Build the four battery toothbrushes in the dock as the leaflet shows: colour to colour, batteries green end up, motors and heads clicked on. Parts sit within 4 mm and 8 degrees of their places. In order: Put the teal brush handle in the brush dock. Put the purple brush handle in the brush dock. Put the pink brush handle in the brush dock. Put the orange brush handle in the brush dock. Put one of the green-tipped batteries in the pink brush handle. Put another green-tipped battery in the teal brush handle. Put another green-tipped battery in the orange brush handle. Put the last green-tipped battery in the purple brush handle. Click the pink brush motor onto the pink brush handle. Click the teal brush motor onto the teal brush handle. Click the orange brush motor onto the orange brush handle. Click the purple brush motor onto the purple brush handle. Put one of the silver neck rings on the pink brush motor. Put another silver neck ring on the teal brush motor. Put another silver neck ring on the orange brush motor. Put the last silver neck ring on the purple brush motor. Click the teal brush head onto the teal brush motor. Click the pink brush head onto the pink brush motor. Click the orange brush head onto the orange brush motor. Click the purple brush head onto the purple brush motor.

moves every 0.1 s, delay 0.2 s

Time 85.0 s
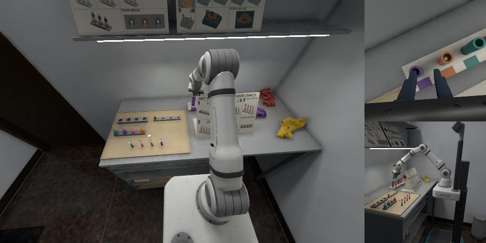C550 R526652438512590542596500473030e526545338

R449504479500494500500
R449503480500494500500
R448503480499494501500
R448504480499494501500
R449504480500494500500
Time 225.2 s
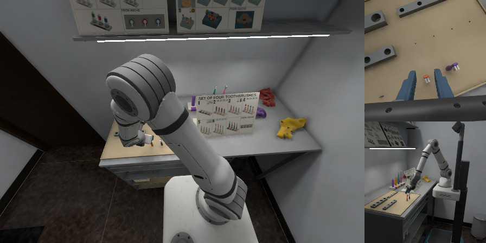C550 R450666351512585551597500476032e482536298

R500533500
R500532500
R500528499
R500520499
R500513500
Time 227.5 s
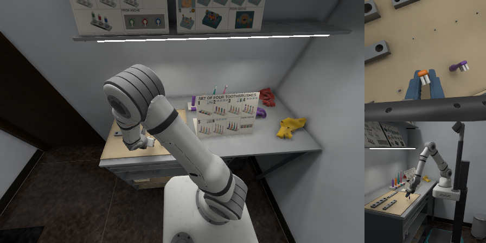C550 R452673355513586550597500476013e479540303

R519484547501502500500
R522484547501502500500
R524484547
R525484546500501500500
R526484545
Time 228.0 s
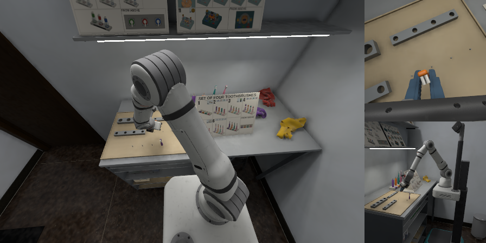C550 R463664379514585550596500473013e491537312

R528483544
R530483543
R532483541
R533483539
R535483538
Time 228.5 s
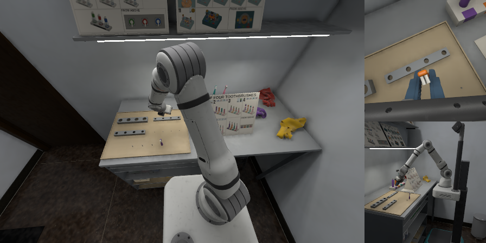C550 R479655403514586550596500472013e503536320

R537483537501499499500
R539484535
R540484533
R541483531
R543483529500499500500
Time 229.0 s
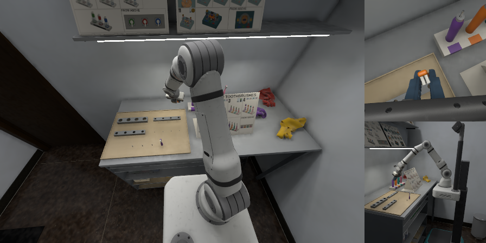C550 R500646422514585550596500473013e514536326

R545484527
R546484525
R546484523
R547484521501499500500
R547486519
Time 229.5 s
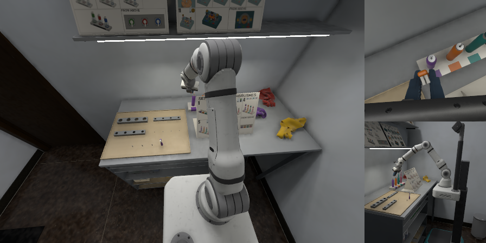C550 R524637437514585551596500474013e527537330

R544491517
R535507513
R524522509
R513526505
R505522501
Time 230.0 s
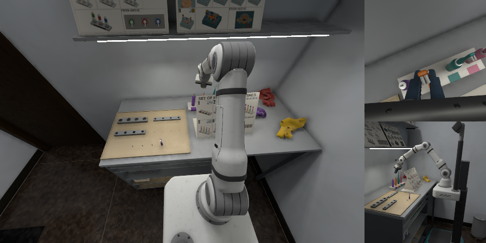C550 R545638445514585551597500475013e536541335

R501513499
hold
hold
hold
R499503500
R499507500
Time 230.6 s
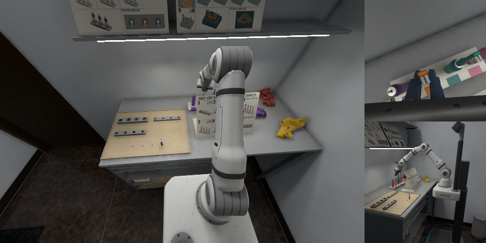C550 R547644445514585551597500475013e537544338

R500509500
R500507499
hold
R500501500
hold
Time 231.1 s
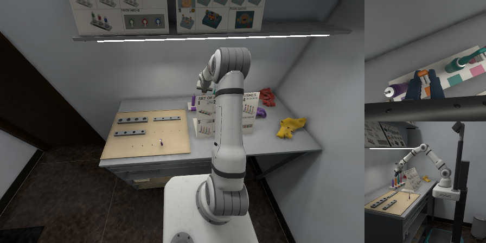C550 R546648445514585551597500475013e537545339

hold
R500506499
R500511499
R500515500499499500500
R500514501
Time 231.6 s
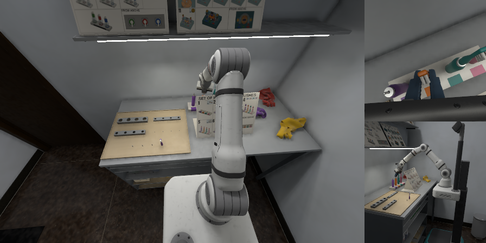C550 R546649445514584552597500475013e537546340

R500513499
R500508500
R500505499
R500501500
R500498500
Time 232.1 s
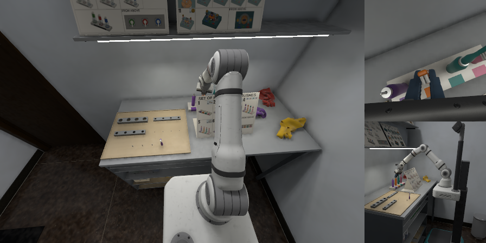C550 R546651446513584552597500475013e537546341

R500495500
hold
hold
R500502500
R500505500
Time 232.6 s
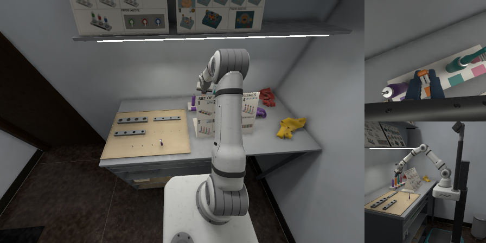C550 R546650445513585551597500475013e537546340

R500504500
hold
hold
R500502499500500500519
hold
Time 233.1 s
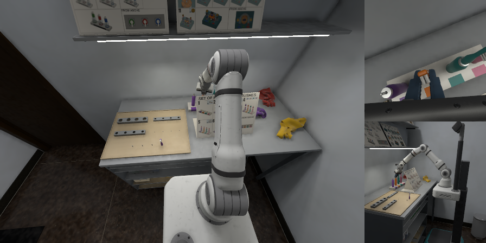C550 R546651445513585551597500475013e537547341

hold
hold
hold
hold
hold
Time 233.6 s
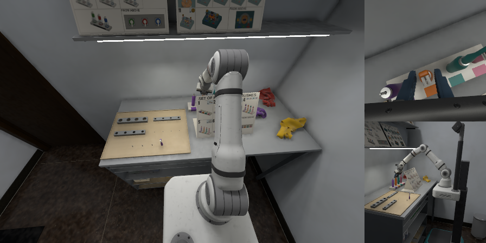C550 R546651445513585551597500475032e537547341

hold
R500488500
R500474500
R500460500
R500452500
R498453498
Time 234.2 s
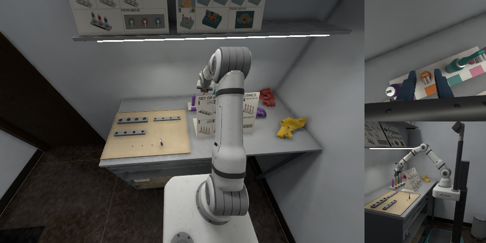C550 R546642445513585551597500475032e537543337

R494460495
R485476489
R476493482500501500500
R467503475
R461507469
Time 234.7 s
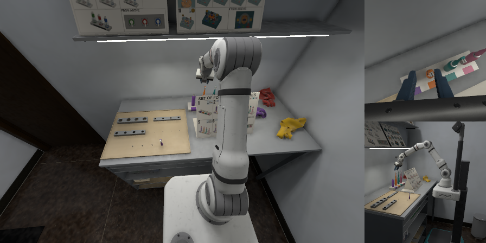C550 R540625441514585551597500475032e534534327

R459508466
R460508465
R461509464
R462509463
R463508462499500500500
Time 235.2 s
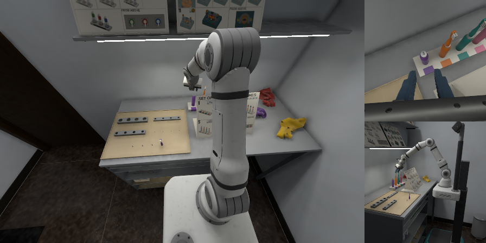C550 R518629423514585552597500475032e525528317

R464508462
R465509461499499500500
R465509460
R466508459500499501500
R468508458500498501500
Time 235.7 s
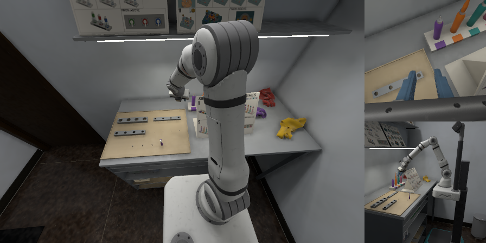C550 R498634402513585551597499475032e518524307

R469509457499498500500
R470509456499498500500
R471509455499497500500
R473508455500497500500
R474508454500497500500
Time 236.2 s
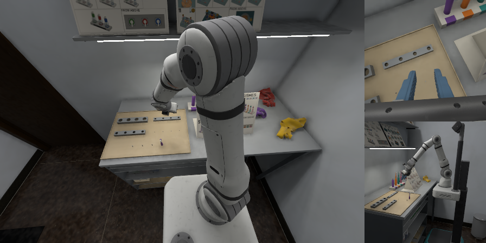C550 R481639378511585551598500479032e513521297

R475511454499496500500
R479519460499496501500
R484529467499497501500
R489540478499497500500
R493545487
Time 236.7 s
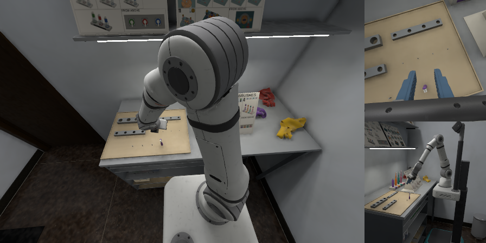C550 R469648356507585552599500485032e505522291

R497538494
R499526498
R500513499
hold
hold
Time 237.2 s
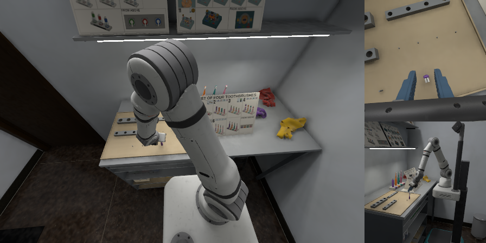C550 R467665352507586551599500487032e492530299

hold
R500509500
R500520500
R500529501
R500533500
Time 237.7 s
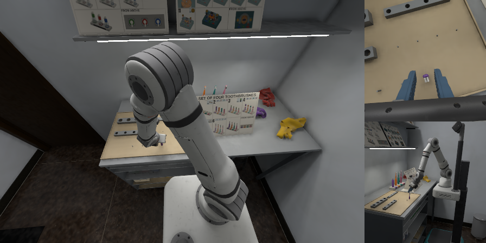C550 R467669352507586551599500487032e489532301

R500532500
R500528500
R500520499
R500513499
R500506500
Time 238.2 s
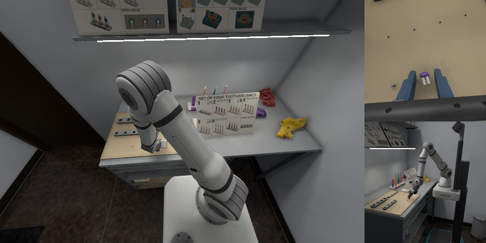C551 R467685352507586551599499487032e479544309

hold
hold
R500499500500500500468
hold
hold
hold
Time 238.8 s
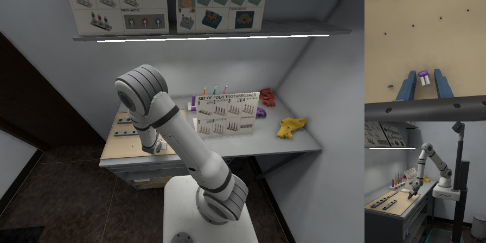C550 R467686352507586551599500487026e478545310

hold
hold
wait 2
R500491500
R500481500
R501472501
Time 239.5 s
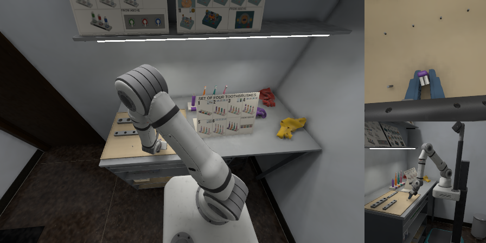C550 R467686352507586551599499487013e479544309

R502469505
R506472516500501500500
R510478528500502500500
R513481539500502500500
R515481545500502500500
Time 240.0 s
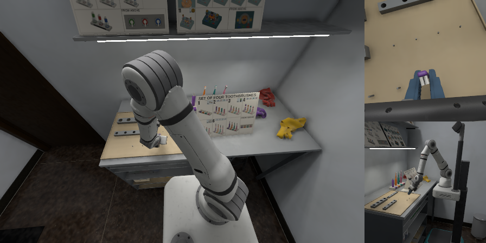C550 R469671357507586551599500486013e490534306

R519480547500502500500
R520480547
R521480547501501500500
R522480546
R523480545
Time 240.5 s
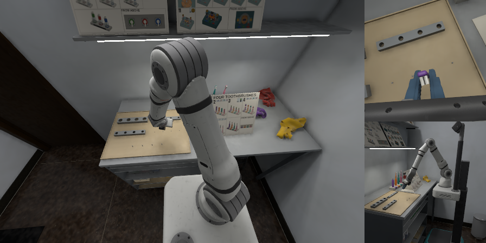C550 R478661381508586551599500483013e503532313

R525480544
R526480544
R527480543
R529480542
R530480541
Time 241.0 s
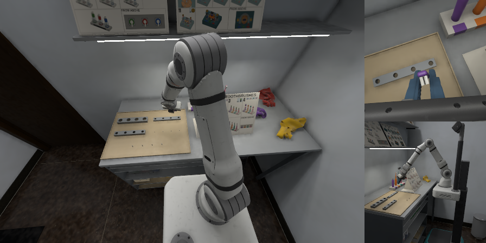C550 R492650406509585551598501483013e513532319

R531480540500499499500
R532480539
R534480538500499500500
R535481536500499500500
R533483533
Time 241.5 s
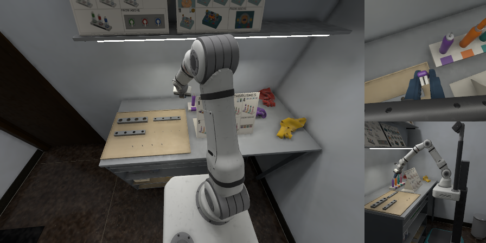C550 R509639428509585551599500483013e522535326

R530488529501499500500
R523505522
R516521515500499500500
R508527507500499499500
R503522502
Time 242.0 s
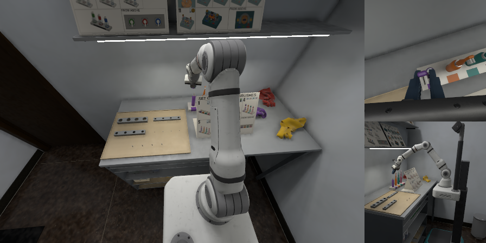C550 R525636443508585551599500485013e528540334

R501512499
R500504500
R500500500
hold
hold
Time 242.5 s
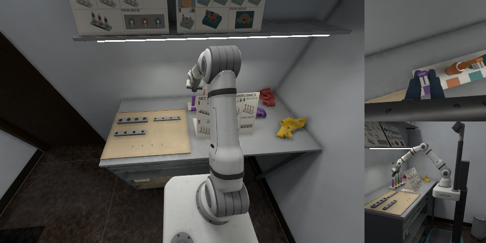C550 R526644444508585552599499485013e529543337

hold
R500503500
R500507500
R500508500
R500507499
R500504499
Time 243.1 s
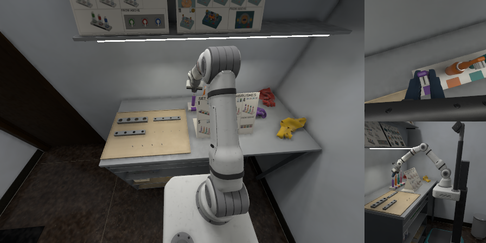C550 R526646444508585552599499485013e529544338

hold
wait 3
R500501499
hold
hold
hold
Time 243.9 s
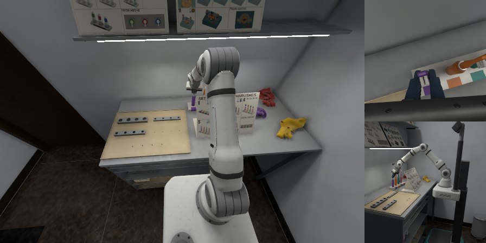C550 R526648444508585552599499485013e528544338

R500506500
R500511500
R500515500
R500514500
R501513499
hold
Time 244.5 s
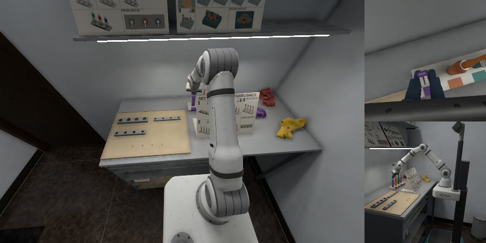C550 R526650445508585552599500485013e528546340

R501505499
R500502500
R500499500
R500496500
R501495500
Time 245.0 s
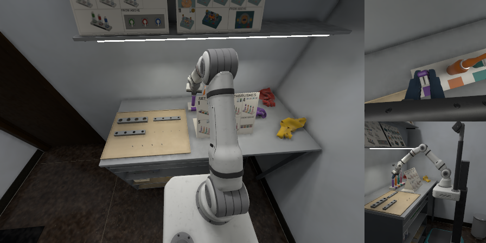C550 R526651444508585552599500485013e528546339

R501497500
R500502500
R500505500
R500504499
hold
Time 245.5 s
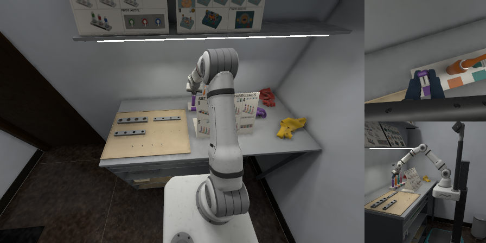C551 R526651444508585552599499485013e528546339

hold
R500502500
R500502500500500500519
hold
hold
hold
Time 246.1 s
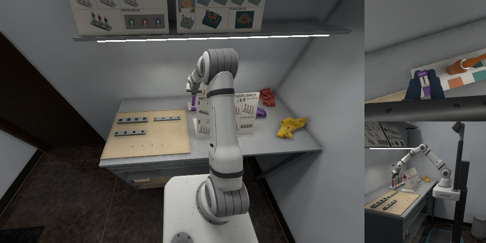C550 R526651444508585552599500486017e528546340

hold
hold
hold
hold
R500490500500500500504
R500478500500500500511
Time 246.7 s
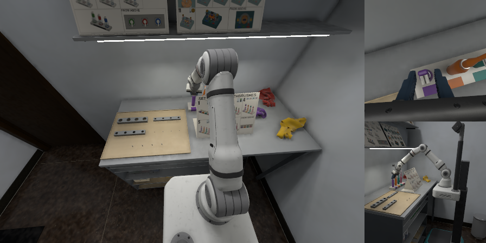C550 R526651444508585552599500486032e528546340

R500468499
R500463499499500500517
R500460500
R500460499500500500510
R500461495
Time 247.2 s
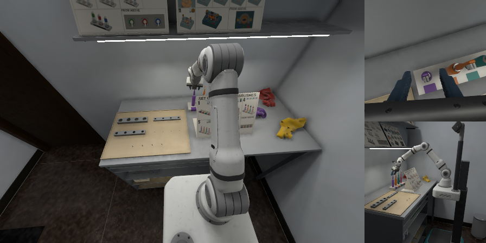C551 R526635444508585552599499486051e529539333

R501463490500500500514
R502473477
R503484465500500500516
R503492458
R503497458500500500508
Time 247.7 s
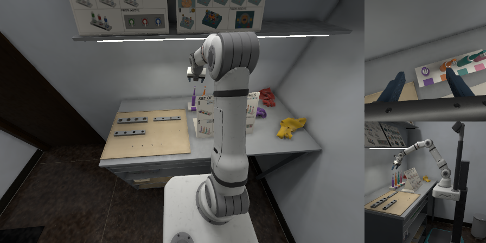C551 R527618434508585552599500485082e530530320

R502500467
R502500478
R501501489
hold
R500500500
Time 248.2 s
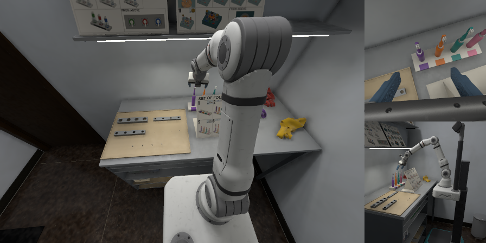C550 R528618419508585552599500486090e531523308

hold
hold
hold
hold
hold
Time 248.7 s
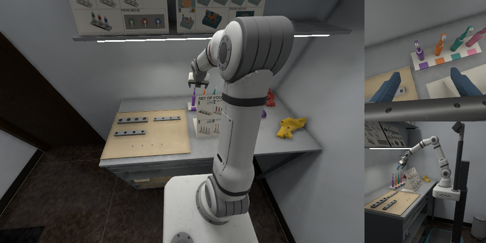C550 R528618419508585552599500486090e531523308

hold
hold
hold
hold
hold
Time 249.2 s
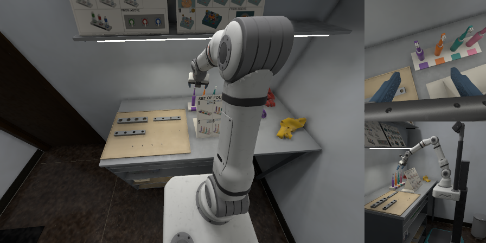C550 R528618419508585552599500486090e531523308

done
